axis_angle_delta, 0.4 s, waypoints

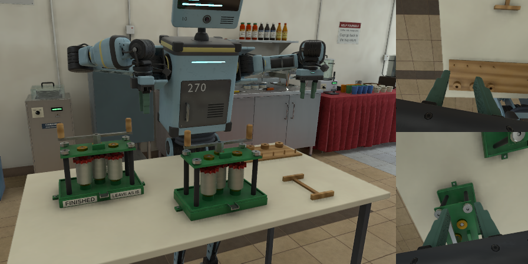R 365 -374 313, 0 1 -100, 100 0 0, 42. L 349 388 320, 0 1 -100, -22 -98 -1, 41. Base. Camera 1469 -644 540, -88 38 -27, 40 92 1

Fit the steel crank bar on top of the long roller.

right position: -1.4 -1.6 0.3; rotation: -0.59 0.81 0.05 0.3
left position: 0.1 0.0 0.0
